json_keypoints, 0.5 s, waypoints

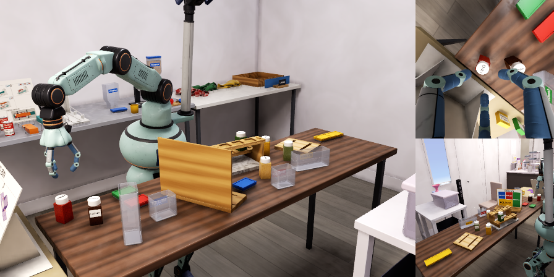R 306 -583 986, 0 1 -100, 97 26 0, 57, tips 0 -36 146, 31 18 146, -32 18 146. Base. Camera 1535 -922 1470, -75 59 -31, 62 78 -2
{"arm": {"points": [306.8, -584.0, 1105.5, 269.4, -592.7, 985.6, 343.4, -572.7, 985.5], "thumb": [0.0, -36.1, 146.2], "index": [31.3, 18.3, 146.2], "middle": [-31.8, 18.1, 146.1]}, "base": [0.0, 0.0, 0.000]}

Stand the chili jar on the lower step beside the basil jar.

{"arm": {"points": [309.2, -596.6, 1043.0, 272.3, -604.7, 922.8, 346.9, -587.3, 923.1], "thumb": [0.0, -36.2, 146.2], "index": [31.4, 18.4, 146.1], "middle": [-31.8, 18.2, 146.0]}}
